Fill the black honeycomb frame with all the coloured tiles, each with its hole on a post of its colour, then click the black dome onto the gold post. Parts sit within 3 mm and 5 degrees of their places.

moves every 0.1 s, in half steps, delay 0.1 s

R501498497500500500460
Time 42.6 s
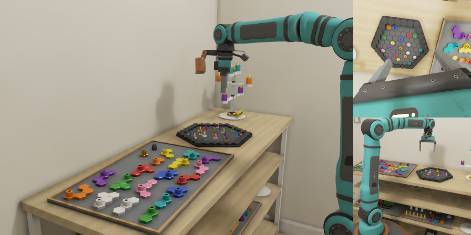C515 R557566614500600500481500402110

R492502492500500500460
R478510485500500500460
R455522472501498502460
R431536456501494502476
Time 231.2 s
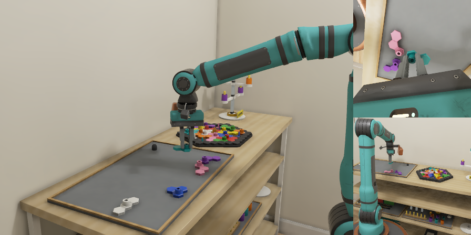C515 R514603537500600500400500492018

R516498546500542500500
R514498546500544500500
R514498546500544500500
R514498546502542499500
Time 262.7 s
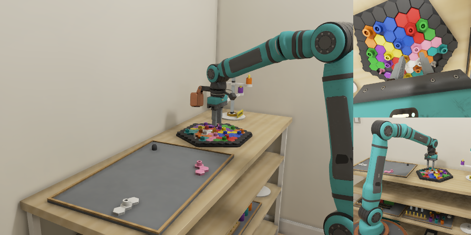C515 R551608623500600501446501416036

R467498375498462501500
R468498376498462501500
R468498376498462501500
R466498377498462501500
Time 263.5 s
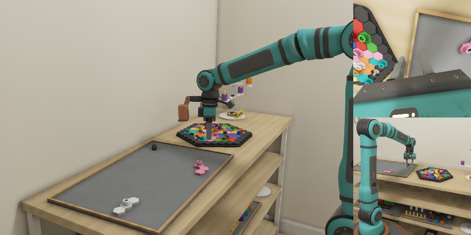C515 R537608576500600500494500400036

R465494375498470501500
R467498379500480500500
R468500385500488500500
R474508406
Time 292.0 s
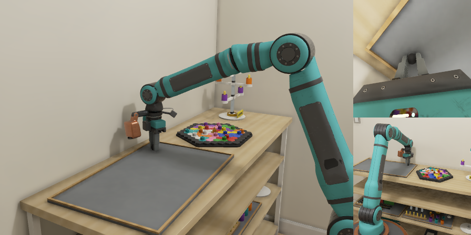C515 R483622584500600500555500417021

R501452497
R501440497
R501438497
R502452499
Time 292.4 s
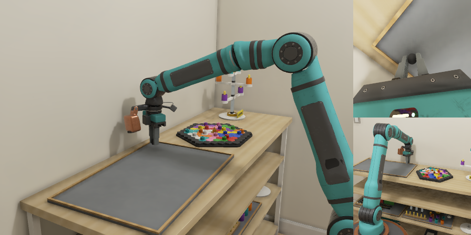C515 R483615584500600500555500417021

R502474499
hold
R499496498
hold
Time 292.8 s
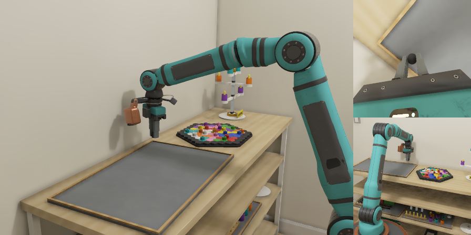C515 R483609584500600500555500417021

R504494498
R513490505
R527482517
R551476537
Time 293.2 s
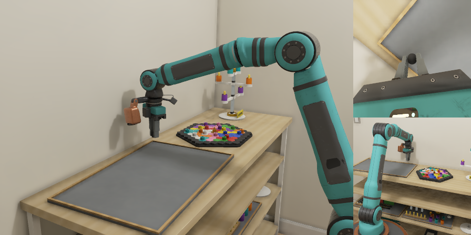C515 R483609585500600500555500417021

R571476554
R587480565
R593486569
R597490571
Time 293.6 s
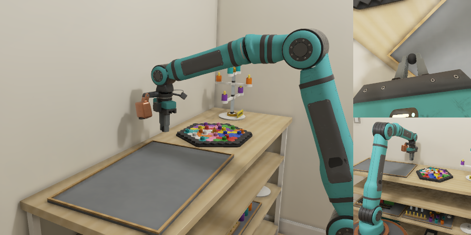C515 R495605594500600499555500417021

R597492571
R597496571
R595496572
R597498571
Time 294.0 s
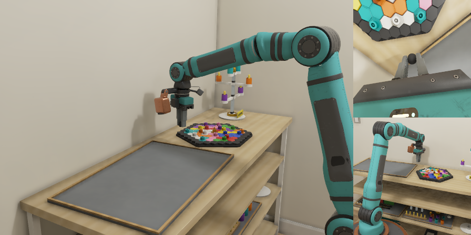C515 R513604608500600499555500417021

R597498571
R597500571
R595502572
R593508569
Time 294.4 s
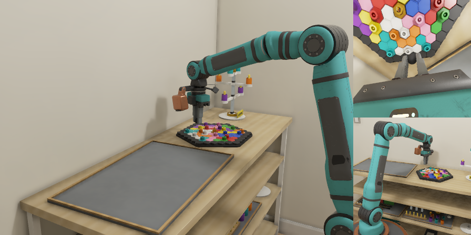C515 R531604622500600499555500417021

R586514563
R566520547
R544522531
R522518516
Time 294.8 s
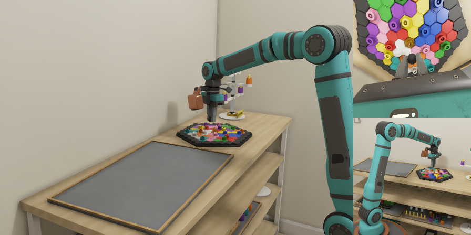C515 R548607634500600499555500417021

R511510506
hold
hold
hold
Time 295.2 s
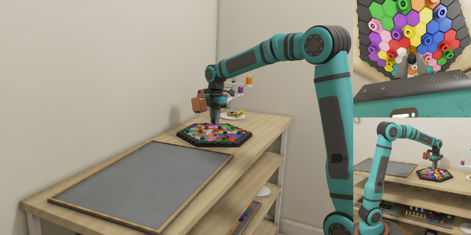C515 R551610636500600500555500417021

R500504500
R500512500
R502518499
R501518497
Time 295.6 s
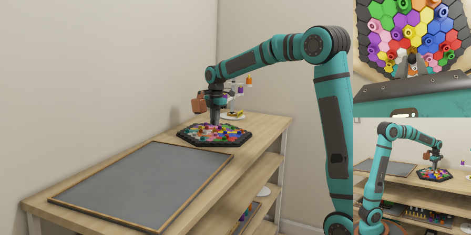C515 R550612637500600500555500417021

R501518497
R501516497
R502516499
R502516499
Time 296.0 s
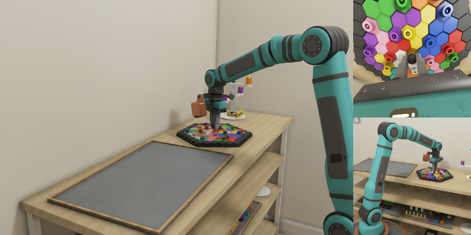C515 R550616637500600500555500417021

R501518497
R501522497
R501526497
R501526497
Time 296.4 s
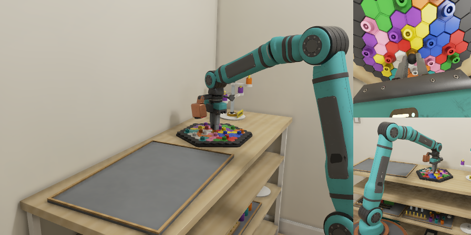C515 R550617637500600500555500417021

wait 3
R502510499
R502504499
R502498499
R501492497
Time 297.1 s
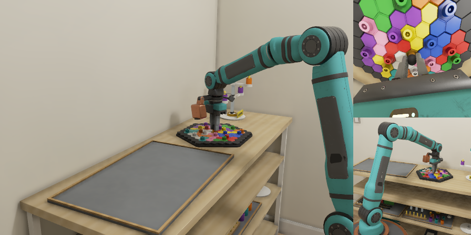C515 R550618637500600500555500417021

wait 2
R501494497501500502515
hold
R501480497
R502462499
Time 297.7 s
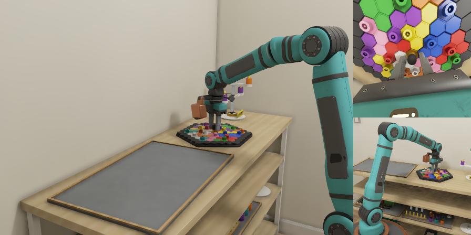C515 R550617637499600500555500417036

R504442494
R511432486
R526430465
R543432444
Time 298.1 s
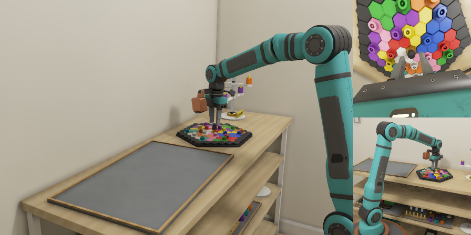C515 R551608636499600500555500417036

R552424429
R553422431
R541432445
R531450460
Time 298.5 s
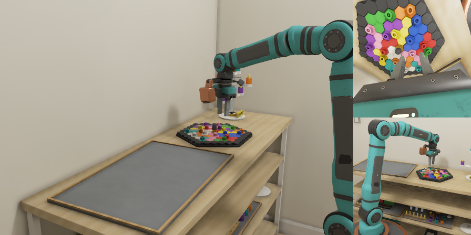C515 R559595624499600500555501417036

R518470477
R511482486
hold
hold
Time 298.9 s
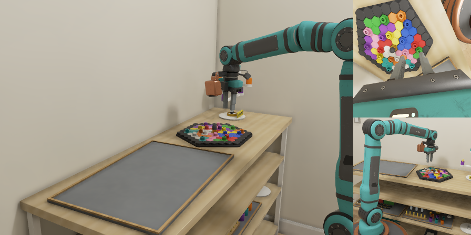C515 R564588619499600500555501417036

R501496497
hold
hold
hold
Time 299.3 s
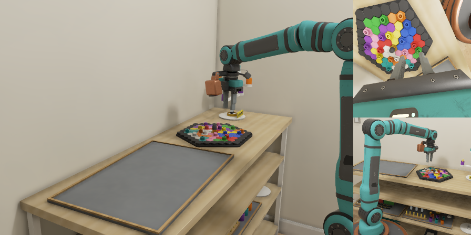C515 R564588619499600500555500417036

hold
hold
hold
hold
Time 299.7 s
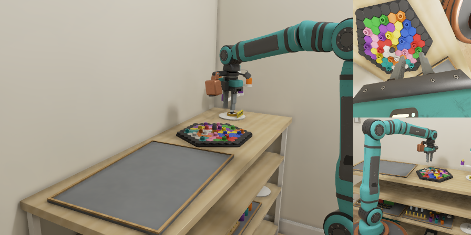C515 R564588619499600500555500417036

done
